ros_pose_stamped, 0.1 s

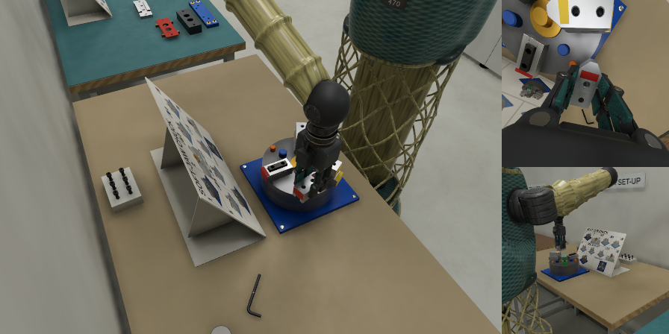R 685 57 162, 0 1 -100, 24 97 1, 34. Base. Camera 1197 246 832, -53 -37 -76, -58 81 1
pose: {position: {x: 0.6850, y: 0.0565, z: 0.1618}, orientation: {x: 0.123, y: 0.992, z: 0.003, w: 0.001}}
gripper: {position: 0.0337}
base: {forward: 0.0000, left: 0.0000, turn_left: 0.000}

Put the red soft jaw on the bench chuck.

pose: {position: {x: 0.6757, y: -0.0024, z: 0.1706}, orientation: {x: 0.188, y: 0.982, z: -0.003, w: 0.001}}
gripper: {position: 0.0000}
